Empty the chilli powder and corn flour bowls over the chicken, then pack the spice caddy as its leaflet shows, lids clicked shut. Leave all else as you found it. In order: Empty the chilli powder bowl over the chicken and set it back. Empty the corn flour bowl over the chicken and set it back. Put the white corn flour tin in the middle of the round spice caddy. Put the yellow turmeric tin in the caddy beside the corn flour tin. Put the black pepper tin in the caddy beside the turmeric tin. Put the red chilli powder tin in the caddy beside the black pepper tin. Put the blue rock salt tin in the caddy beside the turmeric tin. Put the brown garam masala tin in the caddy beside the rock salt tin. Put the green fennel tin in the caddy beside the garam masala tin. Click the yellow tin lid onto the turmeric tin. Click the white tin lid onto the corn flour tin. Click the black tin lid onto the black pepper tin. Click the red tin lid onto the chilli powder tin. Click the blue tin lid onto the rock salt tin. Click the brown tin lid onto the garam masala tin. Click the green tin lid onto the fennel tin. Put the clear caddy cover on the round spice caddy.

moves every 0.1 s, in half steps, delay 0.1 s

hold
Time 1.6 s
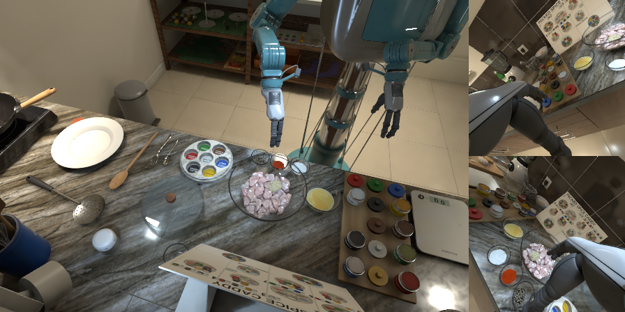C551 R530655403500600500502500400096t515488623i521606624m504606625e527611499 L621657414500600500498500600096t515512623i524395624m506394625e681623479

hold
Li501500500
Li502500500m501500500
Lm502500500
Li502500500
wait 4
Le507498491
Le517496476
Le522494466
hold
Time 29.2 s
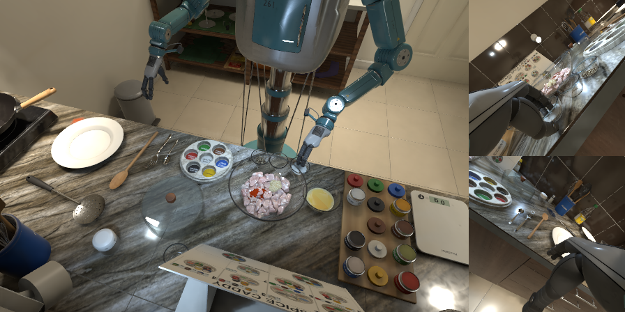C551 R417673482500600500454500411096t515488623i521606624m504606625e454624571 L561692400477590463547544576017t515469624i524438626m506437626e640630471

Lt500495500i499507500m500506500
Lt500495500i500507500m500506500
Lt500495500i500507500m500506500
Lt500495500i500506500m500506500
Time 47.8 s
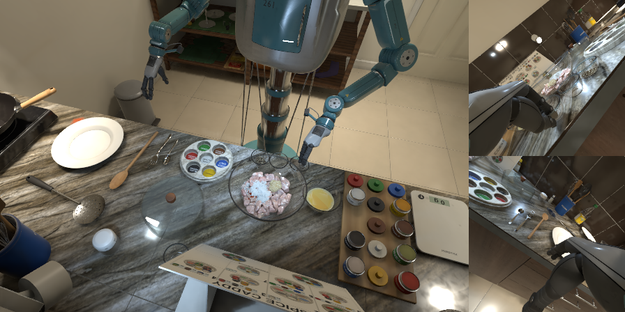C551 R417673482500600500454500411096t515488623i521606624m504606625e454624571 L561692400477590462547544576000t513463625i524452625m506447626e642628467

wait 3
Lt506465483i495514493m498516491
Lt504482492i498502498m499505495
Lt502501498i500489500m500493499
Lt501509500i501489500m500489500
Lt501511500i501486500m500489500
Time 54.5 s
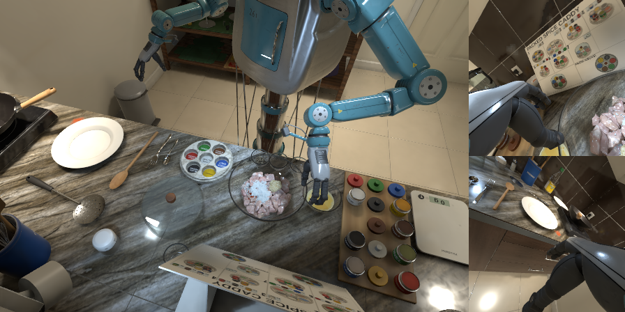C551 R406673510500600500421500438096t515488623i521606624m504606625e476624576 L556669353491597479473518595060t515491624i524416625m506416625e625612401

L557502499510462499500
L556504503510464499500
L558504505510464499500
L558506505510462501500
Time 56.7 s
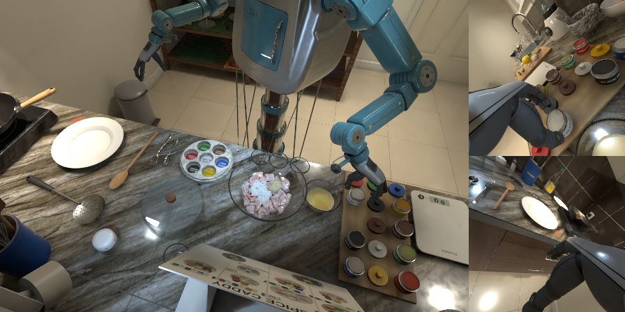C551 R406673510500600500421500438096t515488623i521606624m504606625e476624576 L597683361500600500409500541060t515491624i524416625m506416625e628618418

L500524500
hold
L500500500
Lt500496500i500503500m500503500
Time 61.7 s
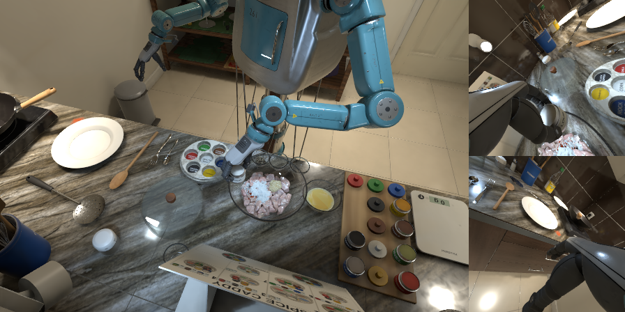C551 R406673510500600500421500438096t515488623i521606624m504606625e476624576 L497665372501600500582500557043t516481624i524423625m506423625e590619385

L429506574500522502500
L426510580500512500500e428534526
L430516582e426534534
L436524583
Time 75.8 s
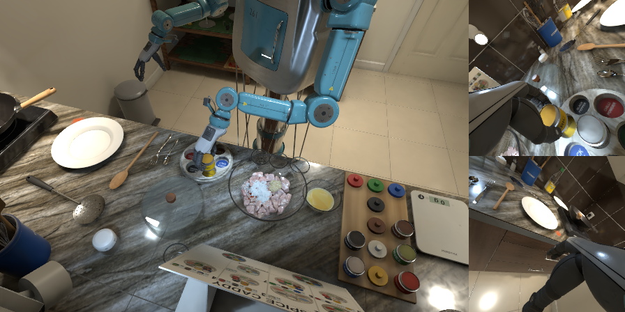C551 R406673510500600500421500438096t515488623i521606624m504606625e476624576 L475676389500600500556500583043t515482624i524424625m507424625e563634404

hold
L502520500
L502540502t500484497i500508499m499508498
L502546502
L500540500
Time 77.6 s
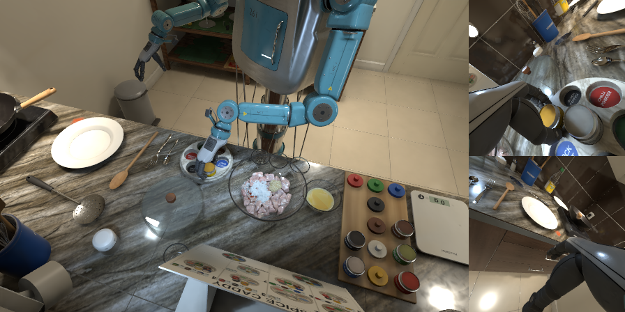C551 R406673510500600500421500438096t515488623i521606624m504606625e476624576 L475688389500600500556500583049t514485624i524421625m506421625e563636407

L500464500m500501500
L509444489500494500500t501506500i499495500m500496500
L524434471500484500500e509492477
L542440451500474498500
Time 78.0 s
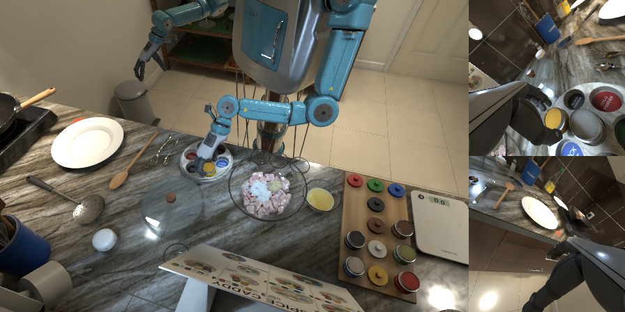C551 R406673510500600500421500438096t515488623i521606624m504606625e476624576 L477680388500600500553501585054t515487624i524418626m506419625e564635404

L558456434500470498500
L569472428500468500500
L575484424500466500500
L577490425500464500500
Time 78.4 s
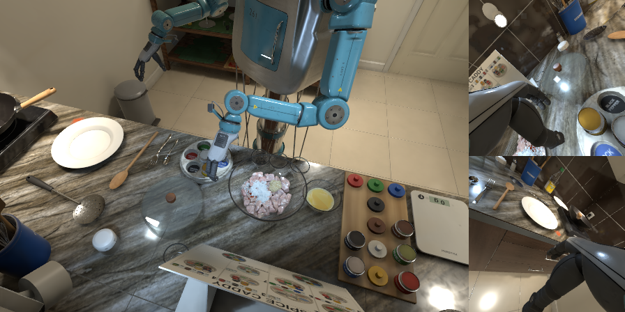C551 R406673510500600500421500438096t515488623i521606624m504606625e476624576 L489671374499600500534500594060t515491624i524416625m506416625e572633400

L579496429500464498500e542488483
L581498431500462498500e542488483
L580498433500462500500
L582500439500462500500
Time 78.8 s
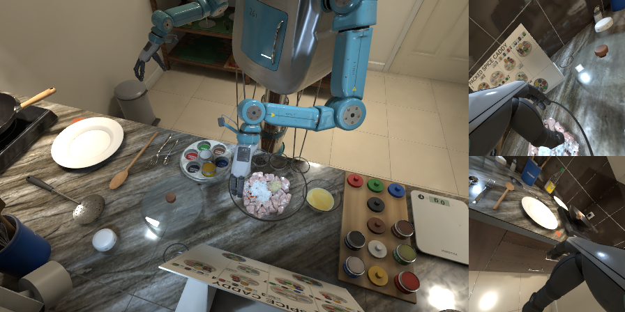C551 R406673510500600500421500438096t515488623i521606624m504606625e476624576 L506670359500600500507500600060t515491624i524416625m506416625e581631397

L581500441498464498500
L583500443498464498500
L585500446500462500500
L586502450500462500500e535488494
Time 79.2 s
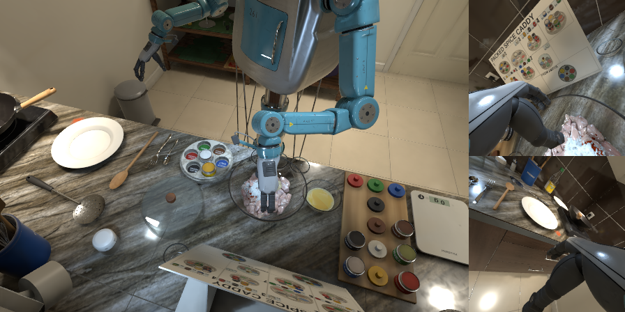C551 R406673510500600500421500438096t515488623i521606624m504606625e476624576 L524670347500600500480500598060t515491624i524416625m506416625e589630397

L590502452500464498500
L592500454500464498500
L594502457500462500500
L595504459498462500500
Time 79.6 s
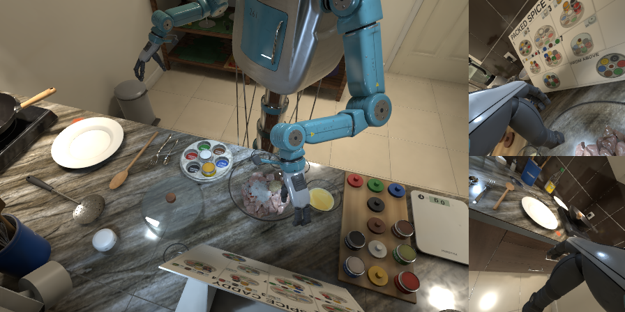C551 R406673510500600500421500438096t515488623i521606624m504606625e476624576 L543671337499600501454499589060t515491624i524416625m506416625e596627396

L599504463498464498500
L601506466500464498500e534486500
L602508468500466498500
L602512472500468500500
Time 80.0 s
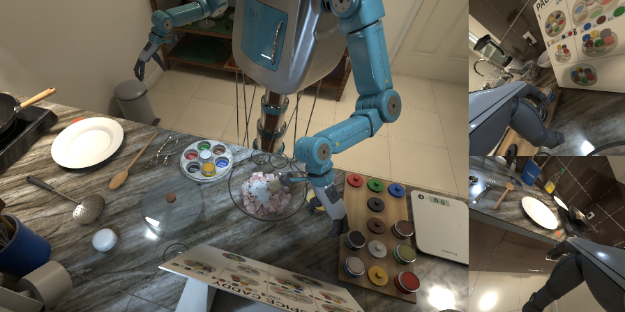C551 R406673510500600500421500438096t515488623i521606624m504606625e476624576 L564672329500600500432499574060t515491624i524416625m506416625e603625397

L601516478500470500500
L584522484498474498500
L557530491498482498500
L529526495500490498500
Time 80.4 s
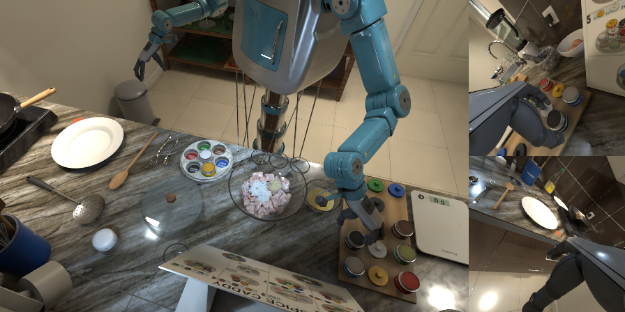C551 R406673510500600500421500438096t515488623i521606624m504606625e476624576 L584676325500600500419500558060t515491624i524416625m506416625e607624399

L510512499
hold
hold
hold
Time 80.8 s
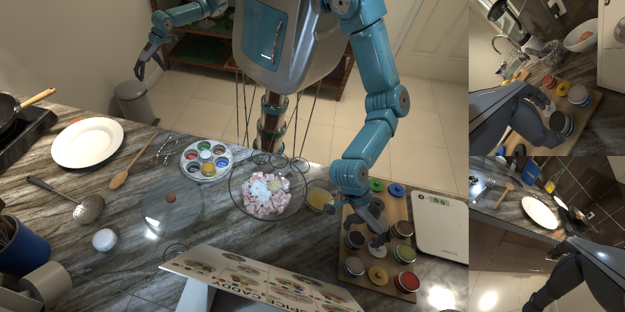C551 R406673510500600500421500438096t515488623i521606624m504606625e476624576 L586678325500600501417500556060t515491624i524416625m506416625e607624399

hold
L500520500
L500538500
L500544502
L500538500
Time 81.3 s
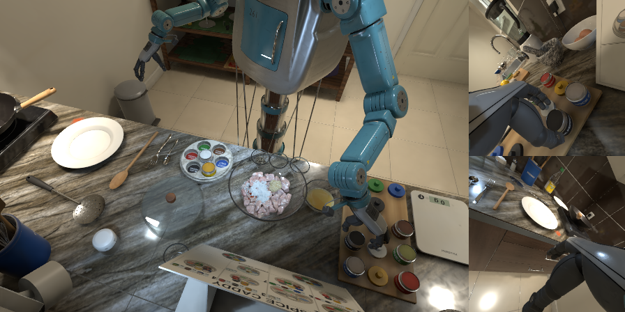C551 R406673510500600500421500438096t515488623i521606624m504606625e476624576 L586683325500600501417500556060t515491624i524416625m506416625e605626400

L500522500
hold
hold
Lt500496500i500503500m500503500
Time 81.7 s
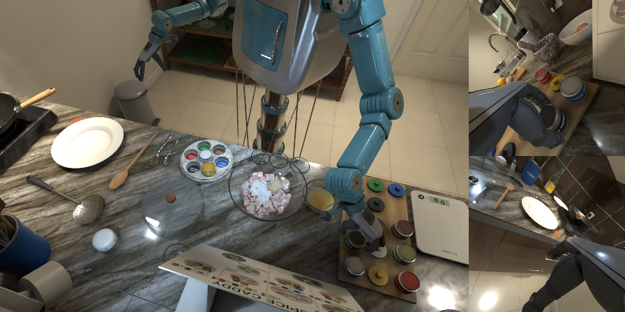C551 R406673510500600500421500438096t515488623i521606624m504606625e476624576 L586687325500600500417500556060t515491624i524416625m506416625e604626400

Lt500490500i500508500m500508500
Lt500497500i500504500m500504500
Lt500494500i500502500
Lt500489499i500504500m500504499
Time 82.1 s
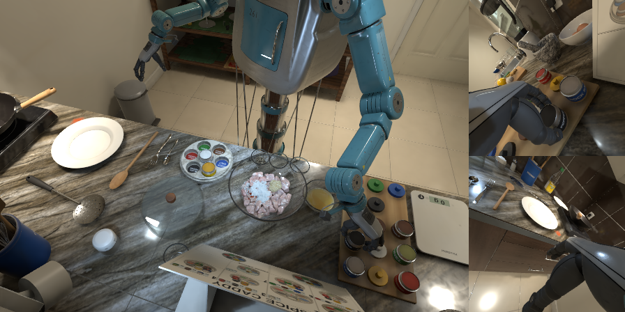C551 R406673510500600500421500438096t515488623i521606624m504606625e476624576 L586687325500600500417500556049t515485624i524421625m506421625e604626400

Lt501483497i500508499m500508498
hold
Lt501485497i499509499m500509498
Lm500509498
hold
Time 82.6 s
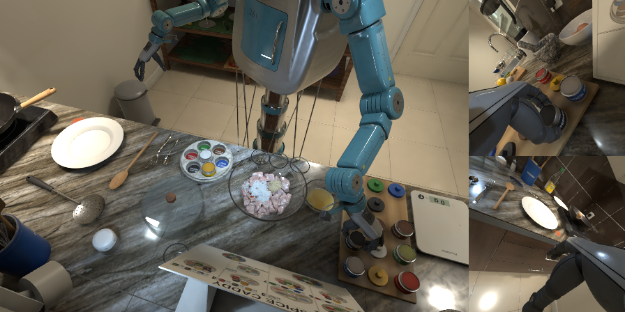C551 R406673510500600500421500438096t515488623i521606624m504606625e476624576 L586687325500600501417500556044t515481624i524423625m506423625e604626400

hold
L500488500
L496474500
L482452498500508502500e517484492
L464434500500518502500
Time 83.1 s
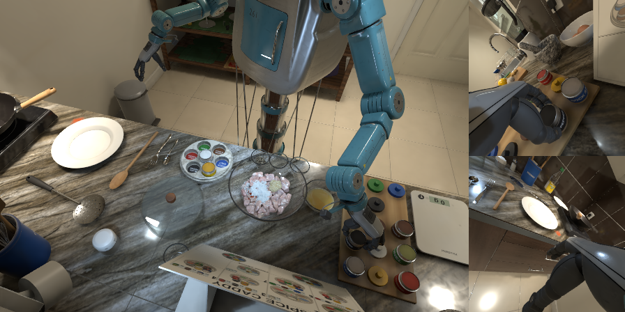C551 R406673510500600500421500438096t515488623i521606624m504606625e476624576 L585684325500600501418500557043t515481624i524423626m506423625e606625399

L437434501500526500500
L413446504500530498500
L396458508500534500500
L392468511500536500500
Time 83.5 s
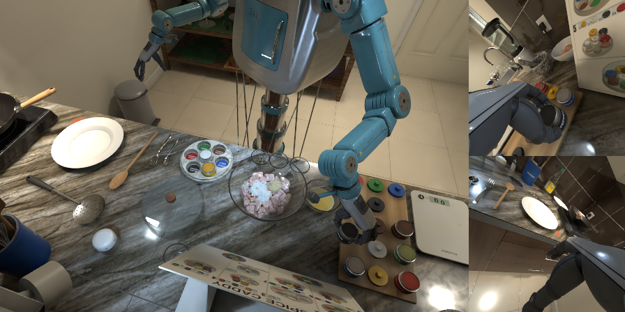C551 R406673510500600500421500438096t515488623i521606624m504606625e476624576 L571671325500600500430500572043t515481624i524423626m506423625e604624396

L391478517500536500500
L389482521502536502500
L390486527502538502500e457504485
L392490532500538500500e459504487
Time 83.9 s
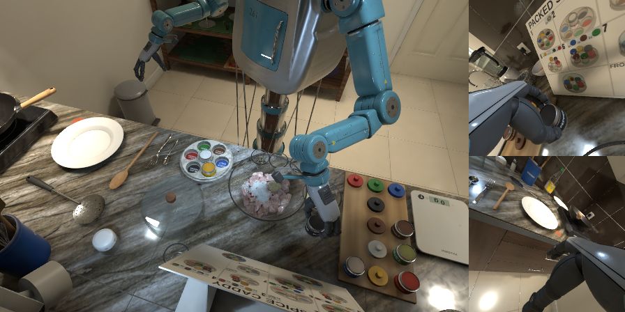C551 R406673510500600500421500438096t515488623i521606624m504606625e476624576 L547666329500600500451500587043t515481624i524423626m506423625e594625392

L395494538500538500500e459506493
L396496544500538502500
L398498548500538502500
L397498550502538502500
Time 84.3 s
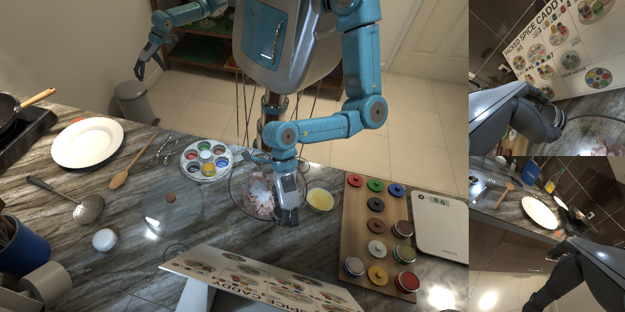C551 R406673510500600500421500438096t515488623i521606624m504606625e476624576 L525665337500600500478500597043t515481624i524423626m506423625e585627391

L401498555502538500500
L404500561500536500500
L408502566500534502500
L411502570500534502500e455506509
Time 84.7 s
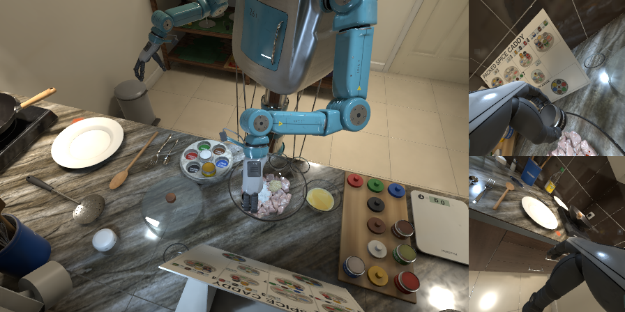C551 R406673510500600500421500438096t515488623i521606624m504606625e476624576 L504665350501600500504500600043t515481624i524423626m506423625e574629393

L413504572500532502500
L415504573502526500500
L418506577502518500500
L420508581500510500500
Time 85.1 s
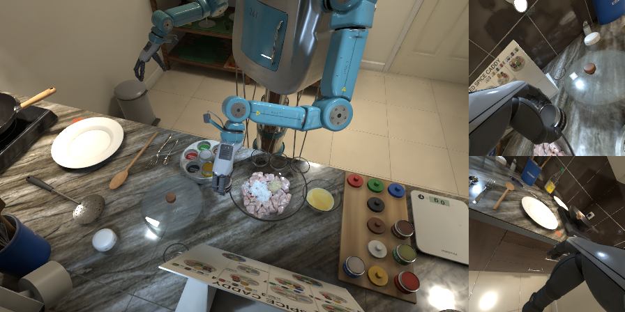C551 R406673510500600500421500438096t515488623i521606624m504606625e476624576 L486666365500600500525500597043t515481624i524423626m506423625e562630397

L424510584
L426512584500502502500e433500542
L430520584e436498545
L436528581e442498548
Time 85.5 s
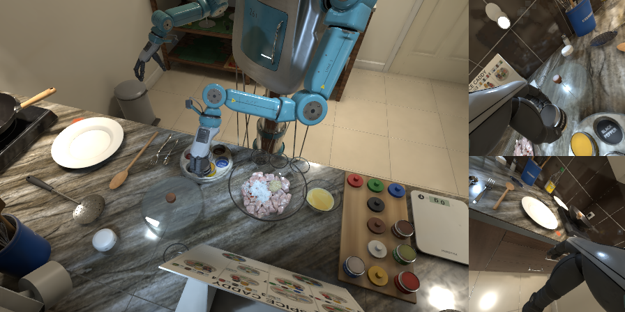C551 R406673510500600500421500438096t515488623i521606624m504606625e476624576 L469669382500600500528500596043t515481624i524423626m506423625e548631407

L454534563
L473534539
L490522517
L497508506
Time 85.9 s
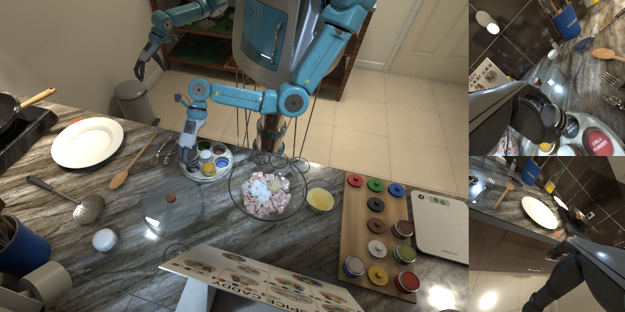C551 R406673510500600500421500438096t515488623i521606624m504606625e476624576 L461675394500600500528500596043t515481624i524423626m506423625e541631413

hold
hold
hold
L500520498
L502540498t502485498
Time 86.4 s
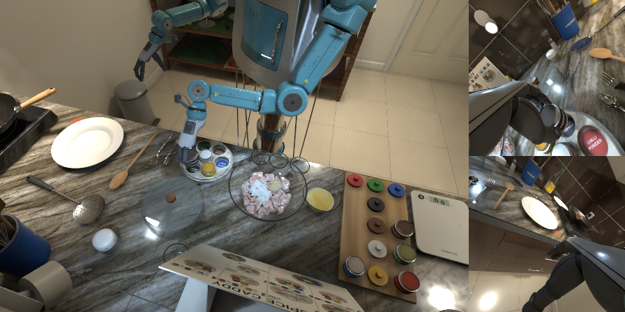C551 R406673510500600500421500438096t515488623i521606624m504606625e476624576 L461676394500600500529500596043t515481624i524423626m506423625e542631414

L502546500
L500542502
L500536502
L500530500
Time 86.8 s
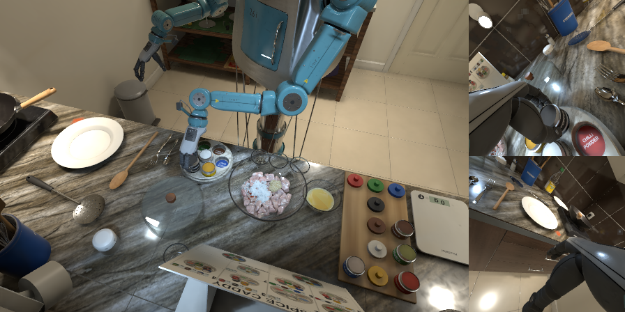C551 R406673510500600500421500438096t515488623i521606624m504606625e476624576 L461686394500600500529500596044t516482625i524423626m506423625e542632416

L500518500
hold
hold
Lt501488498i499506499m500506499
L500500500t500496500i500502500m500502500
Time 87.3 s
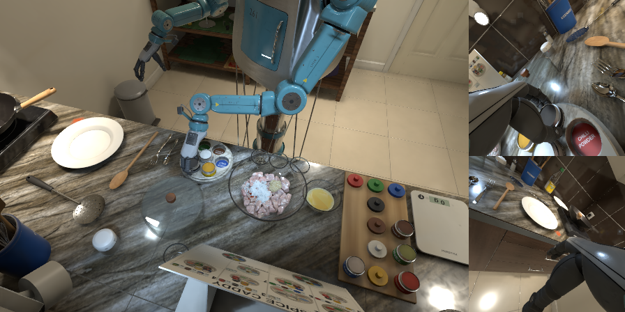C551 R406673510500600500421500438096t515488623i521606624m504606625e476624576 L461688394500600500529500596046t516483625i524422626m506422625e541632416

Lt500501500i500499500m500499500
Lt500501500i500499500m500499500
Lt500502500i500498500m500498500
Lt500502500i500498500m500498500
hold
L500486500t500502500
L500464500i500501500m500501500
L511444489500496500500t500506500i500496500m500496500
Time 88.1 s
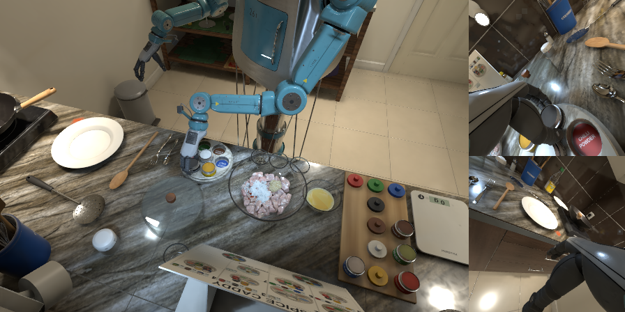C551 R406673510500600500421500438096t515488623i521606624m504606625e476624576 L461685394500600500529500596051t516486625i524420626m506420625e542632416

L527432473500488498500
L546438455500482498500e526500467
L564454439500480500500e541502461
L575474430500478500500e551504462
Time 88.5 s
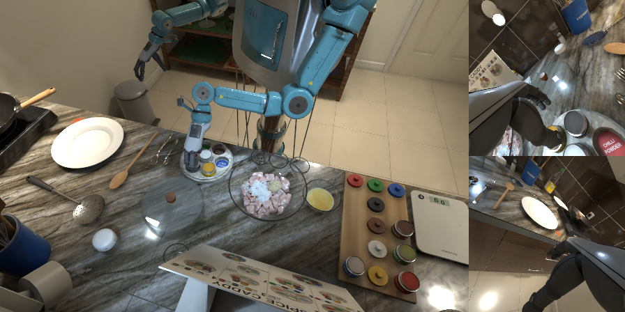C551 R406673510500600500421500438096t515488623i521606624m504606625e476624576 L470673386500600500518500598060t515491625i524416626m506416625e548632409

L579484427500476498500
L581492429500476498500
L583496429500476500500
L583500429500474500500
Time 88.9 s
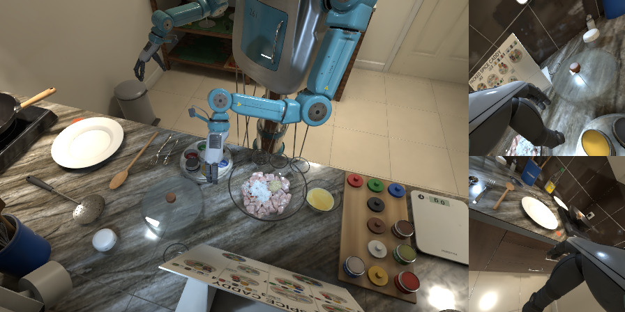C551 R406673510500600500421500438096t515488623i521606624m504606625e476624576 L487670371499600500501500600060t515491625i524416626m506416625e560633403

L585500429500472498500
L585500431500472498500e551494476
L584500433498474500500e551492476
L586500434498474500500e550492482
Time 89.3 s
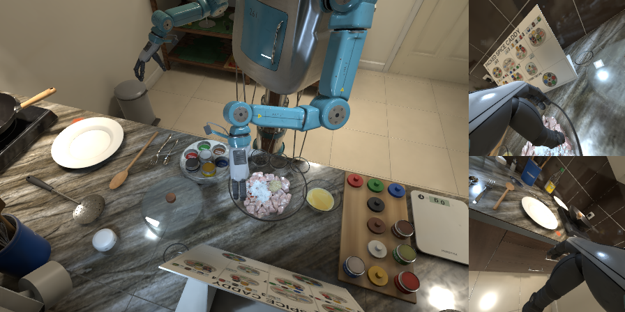C551 R406673510500600500421500438096t515488623i521606624m504606625e476624576 L505670356500600500481500598060t515491625i524416626m506416625e571632399

L586500436500472498500e546492485
L586500436500472498500e544490485
L588502438500474500500e544488485
L590500438500474500500
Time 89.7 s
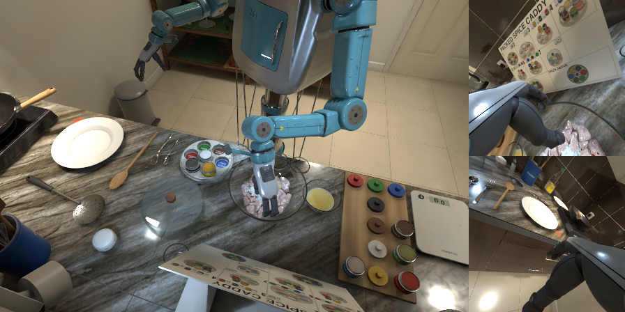C551 R406673510500600500421500438096t515488623i521606624m504606625e476624576 L523670343500600501462499592060t515491625i524416626m506416625e581630396

L592500440500474500500
L591500442498474498500
L591500442498474498500
L593502443500476500500
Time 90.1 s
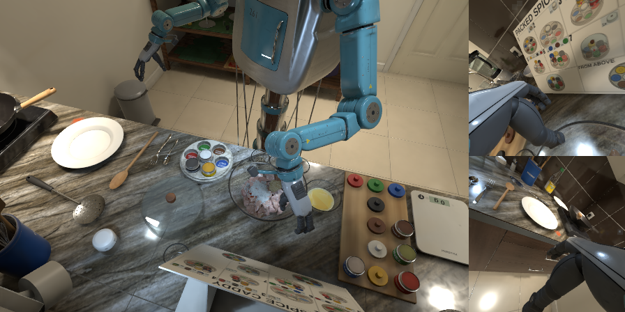C551 R406673510500600500421500438096t515488623i521606624m504606625e476624576 L543670330500600500445500583060t515491625i524416626m506416625e589628394

L593502444500478500500e538480486
L595502447500478498500e536478486
L595500447498480500500e534478488
L597502449498484500500
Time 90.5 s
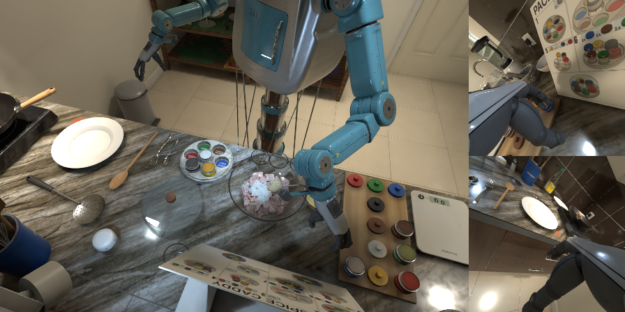C551 R406673510500600500421500438096t515488623i521606624m504606625e476624576 L563671319500600501432499574060t515491625i524416626m506416625e596623391

L596502451500488500500
L596504453500492498500
L596504453
L598506453
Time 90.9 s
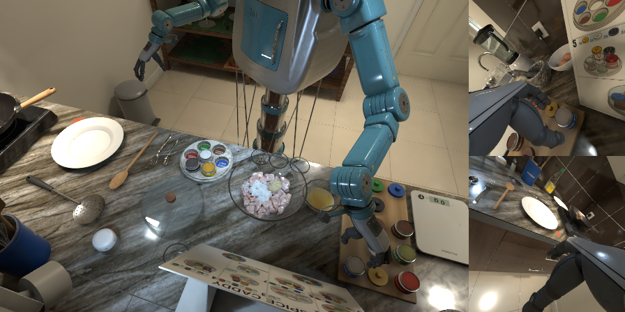C551 R406673510500600500421500438096t515488623i521606624m504606625e476624576 L584672308500600501428500569060t515491625i524416626m506416625e603619389

L600506455
L600510457
L597516459
L580522467
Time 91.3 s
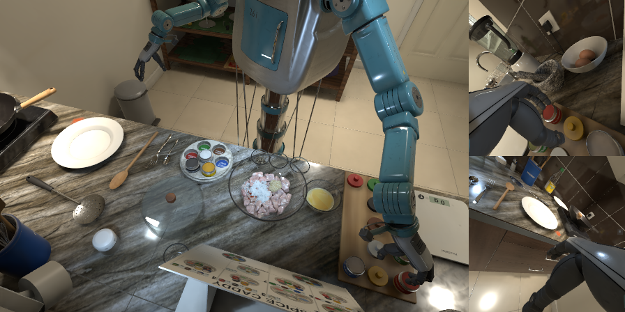C551 R406673510500600500421500438096t515488623i521606624m504606625e476624576 L605674299500600501428499569060t515491625i524416626m506416625e606614386

L555526478
L529524489498500500500
hold
L502504500
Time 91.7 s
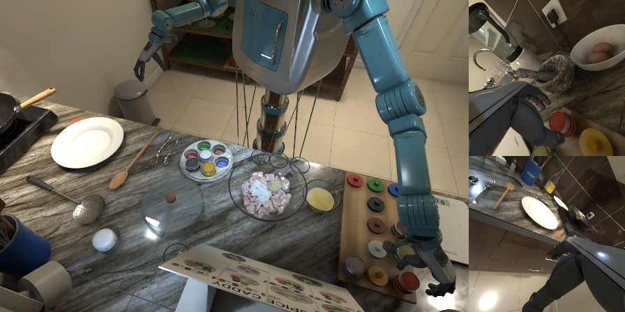C551 R406673510500600500421500438096t515488623i521606624m504606625e476624576 L613678296500600500428500569060t515491625i524416626m506416625e605612384

L500500500
hold
hold
L498518500
L498536500
